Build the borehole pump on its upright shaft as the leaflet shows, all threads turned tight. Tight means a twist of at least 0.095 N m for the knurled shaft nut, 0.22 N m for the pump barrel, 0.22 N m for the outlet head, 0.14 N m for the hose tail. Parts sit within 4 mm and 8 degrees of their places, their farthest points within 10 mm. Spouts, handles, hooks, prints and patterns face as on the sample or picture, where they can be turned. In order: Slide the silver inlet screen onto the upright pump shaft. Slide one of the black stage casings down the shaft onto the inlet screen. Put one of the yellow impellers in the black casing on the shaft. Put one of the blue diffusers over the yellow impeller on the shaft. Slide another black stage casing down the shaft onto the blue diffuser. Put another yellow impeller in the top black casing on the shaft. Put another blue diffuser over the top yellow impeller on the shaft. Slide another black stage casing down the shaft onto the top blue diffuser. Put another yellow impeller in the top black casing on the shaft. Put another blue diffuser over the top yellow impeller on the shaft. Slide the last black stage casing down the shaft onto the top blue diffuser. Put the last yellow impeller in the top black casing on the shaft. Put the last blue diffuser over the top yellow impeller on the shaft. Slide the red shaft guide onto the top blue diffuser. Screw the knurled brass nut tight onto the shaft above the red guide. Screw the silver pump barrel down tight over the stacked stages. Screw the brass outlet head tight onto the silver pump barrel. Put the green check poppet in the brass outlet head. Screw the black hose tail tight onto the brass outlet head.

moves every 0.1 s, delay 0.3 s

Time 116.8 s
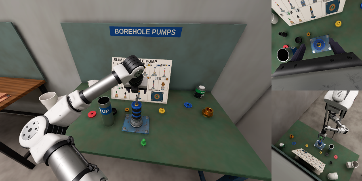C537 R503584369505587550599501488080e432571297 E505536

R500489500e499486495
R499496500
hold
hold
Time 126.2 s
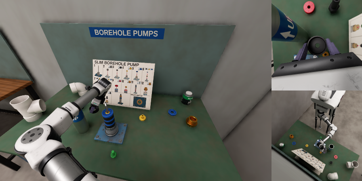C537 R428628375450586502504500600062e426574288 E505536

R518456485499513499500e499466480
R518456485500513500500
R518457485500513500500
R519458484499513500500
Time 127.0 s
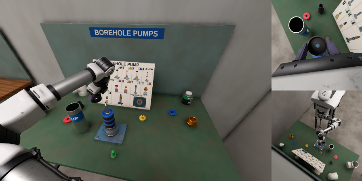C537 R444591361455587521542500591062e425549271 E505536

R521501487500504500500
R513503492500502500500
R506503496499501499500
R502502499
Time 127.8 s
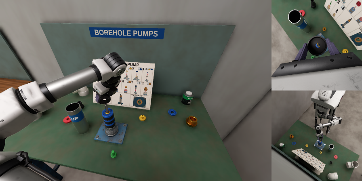C537 R459586351459587527555500583062e425547268 E505536

R500502500
hold
R500501500
hold
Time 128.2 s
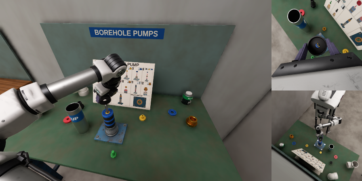C537 R459587351459587528555500583062e425547268 E505536

hold
R500505500
R500510501
R500513501
R500515500
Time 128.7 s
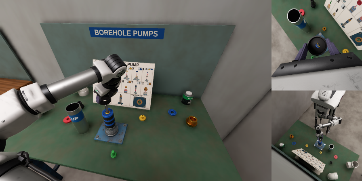C537 R459587351459587528555500583062e424548268 E505536

R500517500
R500518500
R500521500
R500524500
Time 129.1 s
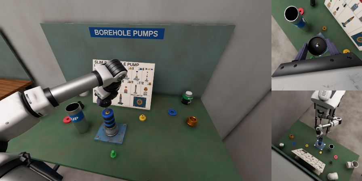C537 R459594352459587527556500583062e423551269 E505536

R500523500
R500520500
R500515500
R500509500
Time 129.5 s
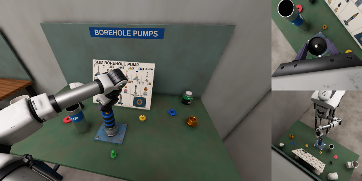C537 R459604352459587528555500583062e422554269 E505536

R500504500
hold
hold
R500501500500500501519
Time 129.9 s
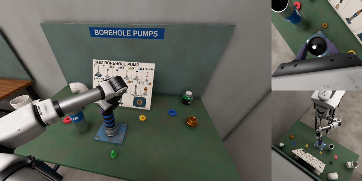C537 R459609352459587528556500583062e422557270 E505536

hold
hold
hold
hold
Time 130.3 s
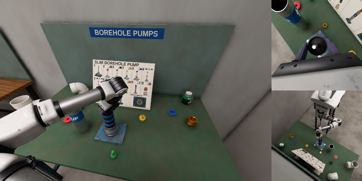C537 R460609352458586528556500583062e422556270 E505536

hold
R502498498
R506495495
R514490491
R524486486500501500500
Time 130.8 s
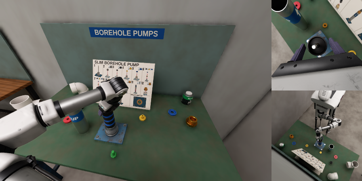C537 R460609352458586528556500583081e422556270 E505536

R531490489500503500462e505496512
R534501499500507499500e507502520
R535514510500510500500
R537523517500513500500
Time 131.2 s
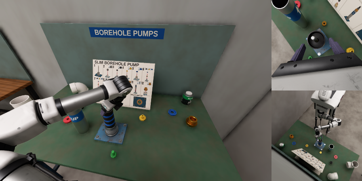C537 R469604347459586529557500582081e424553273 E505536

R540528521500515500500
R541529523500515500500
R541529523500515500500
R540529523500515499500
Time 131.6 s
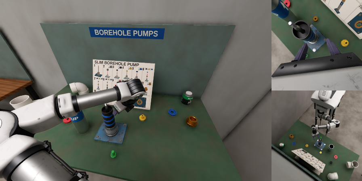C537 R483611352464586535569500572050e429557286 E505536

R539529523500515499500
R539530523500515500500
R534533525501515500500
R526537527501514499500
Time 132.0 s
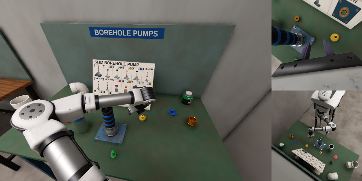C537 R500624363472587541583500555043e437563301 E505536

R515538527500512499500
R506536524500509500500
R501528519501506500500
R498518513501504500500
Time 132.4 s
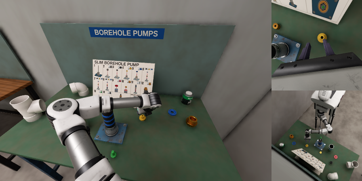C537 R514641375483587547594500534043e444572311 E505536

R498509507
R499504503
hold
hold
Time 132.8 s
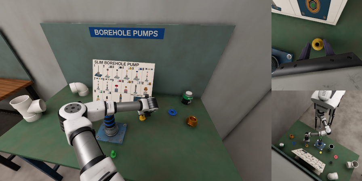C537 R514650381485586548596500528043e445577312 E505536

hold
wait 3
R499505499500501500500
R499509498
R499511498
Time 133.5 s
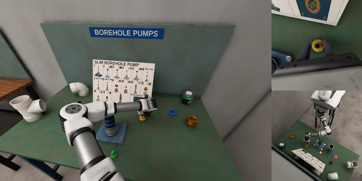C537 R514650381486586548596500528043e445578312 E505536

R500510500
R500507500
hold
hold
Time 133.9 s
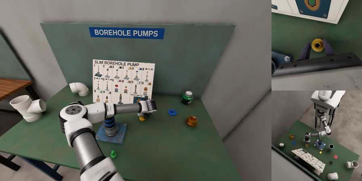C537 R513654381486586548596500527043e444580312 E505536

R500499500499500500470
hold
hold
hold
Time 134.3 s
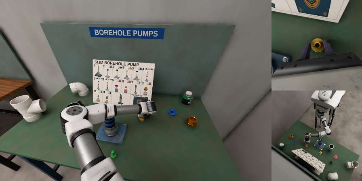C537 R514655381486587548596500527043e445580312 E505536

hold
hold
hold
R500495500
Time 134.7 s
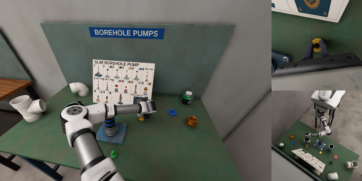C537 R514655381486587548596500527022e445580312 E505536

R499487500
R495475497500498500500
R490466494500496500500
R482461491500495500500
R476459488500493500500
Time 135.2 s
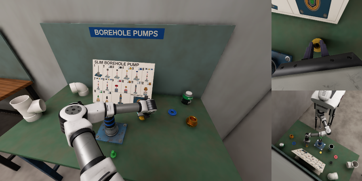C537 R512647380485587548596500529022e444577311 E505536

R473458486500492500500
R473459486500492500500
R473459486500492500500
R473459486500492500500
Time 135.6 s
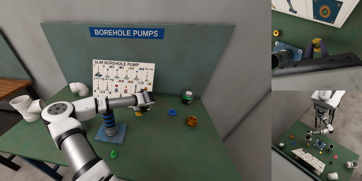C537 R503631375481586547593500537022e437567303 E505536

R473459486500492500500
R472459486499492500500
R473458487499492500500
R473458487500492500500
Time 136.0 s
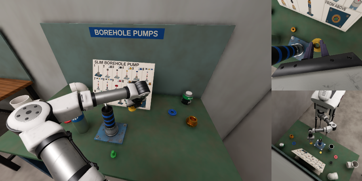C537 R490611368476586544587499549022e431558292 E505536

R473459486500492501500
R472460486500492501500
R472463486500492500500
R471470485500492500500
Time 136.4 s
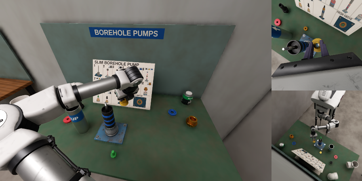C537 R480595363471587541581500558022e428550281 E505536

R468485484500493500500
R468499484500495500500
R475505487500497500500
R485506492
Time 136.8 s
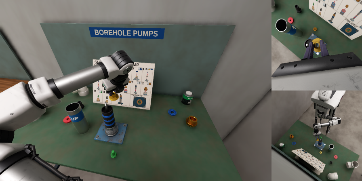C537 R467583356467587537574500567022e425546269 E505536

R494504497
hold
R500500500500499500500
hold
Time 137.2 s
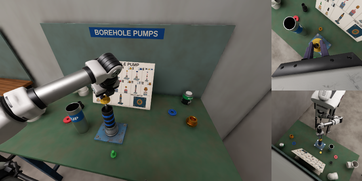C537 R460585352466587537572500569022e423548262 E505536

hold
R500503500
R499507500
R499510500
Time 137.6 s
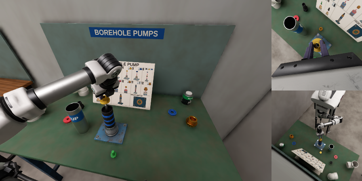C537 R460585352465587536572500570022e423548262 E505536

R500511500
R500512500
R500511500
R500511500
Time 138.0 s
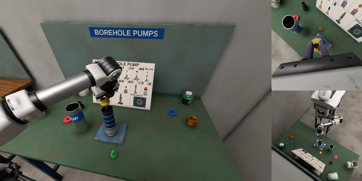C537 R460589352465587536572500570022e422550262 E505536

R500511500
R500510500
R500508500
R500505500
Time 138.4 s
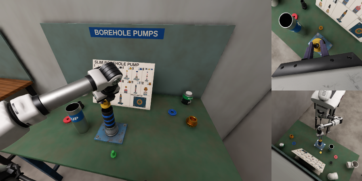C537 R460594352465587536572500570022e422552262 E505536

R500502500
hold
hold
R500506500
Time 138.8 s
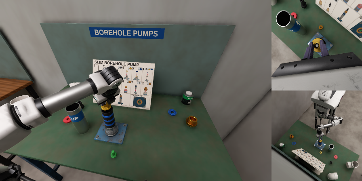C537 R460596352465587536572500570022e421553262 E505536

R500512500
R500517500
R500519500
R500515500
R500510500
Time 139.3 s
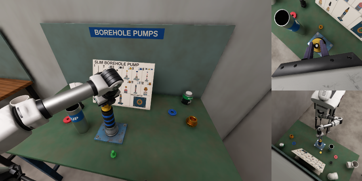C537 R460601352465587536572500570022e421554263 E505536

hold
R500502500499500500500
hold
hold
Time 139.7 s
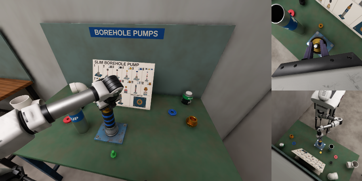C537 R460605352465586537572500570022e420556263 E505536

R500502500500500500518
hold
hold
hold
R500502500
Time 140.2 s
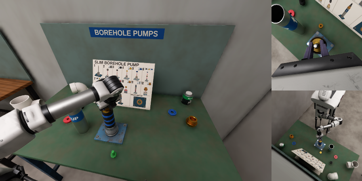C537 R460605352465586537572500569022e420556263 E505536

hold
R501500499
R504497496
R509493491
